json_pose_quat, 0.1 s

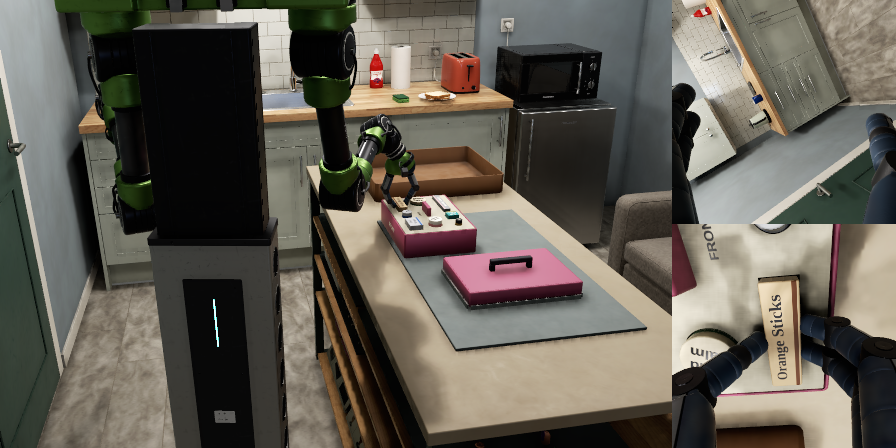R 539 -406 97, 0 0 -100, -23 97 0, 22, tips 0 -20 145, 12 19 146, -12 19 147. L 500 351 307, 89 -10 -45, -36 45 -82, 126, tips 0 75 145, 12 -74 147, -12 -74 147. Base. Camera -1432 -330 827, 92 5 -38, 5 -100 -2
{"right": {"position": [0.539, -0.406, 0.097], "rotation": [0.000, 0.117, -0.993, -0.002], "gripper": 0.022, "thumb": [0.000, -0.020, 0.145], "index": [0.012, 0.019, 0.146], "middle": [-0.012, 0.019, 0.147]}, "left": {"position": [0.500, 0.351, 0.307], "rotation": [0.423, -0.424, 0.739, -0.309], "gripper": 0.126, "thumb": [0.000, 0.075, 0.145], "index": [0.012, -0.074, 0.147], "middle": [-0.012, -0.074, 0.147]}, "base": [0.000, 0.000, 0.000]}

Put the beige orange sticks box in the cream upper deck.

{"right": {"gripper": 0.008, "index": [0.012, 0.019, 0.147], "middle": [-0.012, 0.018, 0.147]}, "left": {"position": [0.499, 0.351, 0.307], "rotation": [0.424, -0.423, 0.739, -0.309]}}
